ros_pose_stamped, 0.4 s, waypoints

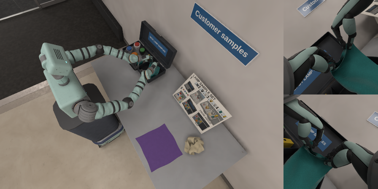R 734 -56 156, 58 24 -78, 75 22 63, 0, tips 13 29 105, 18 42 105, 5 42 106. L 735 17 144, 58 -24 -78, -74 23 -63, 0, tips 13 -37 102, 18 -47 105, 4 -46 104. Base. Camera 180 -656 1207, 23 37 -90, 82 -57 -2
right_pose: {position: {x: 0.7337, y: -0.0557, z: 0.1565}, orientation: {x: 0.557, y: 0.761, z: 0.285, w: 0.171}}
right_gripper: {position: 0.0005}
right_thumb: {thumb_x: 0.0134, thumb_y: 0.0291, thumb_z: 0.1053}
right_index: {index_x: 0.0185, index_y: 0.0419, index_z: 0.1055}
right_middle: {middle_x: 0.0047, middle_y: 0.0425, middle_z: 0.1060}
left_pose: {position: {x: 0.7350, y: 0.0174, z: 0.1443}, orientation: {x: -0.552, y: 0.764, z: -0.285, w: 0.174}}
left_gripper: {position: 0.0000}
left_thumb: {thumb_x: 0.0125, thumb_y: -0.0371, thumb_z: 0.1025}
left_index: {index_x: 0.0175, index_y: -0.0472, index_z: 0.1048}
left_middle: {middle_x: 0.0039, middle_y: -0.0462, middle_z: 0.1044}
base: {forward: 0.0000, left: 0.0000, turn_left: 0.000}

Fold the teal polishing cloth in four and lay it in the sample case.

right_pose: {position: {x: 0.7480, y: -0.0563, z: 0.1393}, orientation: {x: 0.554, y: 0.760, z: 0.288, w: 0.180}}
right_gripper: {position: 0.0002}
right_thumb: {thumb_x: 0.0151, thumb_y: 0.0490, thumb_z: 0.0972}
right_index: {index_x: 0.0162, index_y: 0.0299, index_z: 0.0996}
right_middle: {middle_x: 0.0039, middle_y: 0.0357, middle_z: 0.1026}
left_pose: {position: {x: 0.7509, y: 0.0167, z: 0.1276}, orientation: {x: -0.550, y: 0.759, z: -0.294, w: 0.186}}
left_thumb: {thumb_x: 0.0146, thumb_y: -0.0473, thumb_z: 0.0983}
left_index: {index_x: 0.0168, index_y: -0.0375, index_z: 0.1008}
left_middle: {middle_x: 0.0040, middle_y: -0.0436, middle_z: 0.1032}
base: {forward: 0.0001, left: 0.0000, turn_left: 0.000}
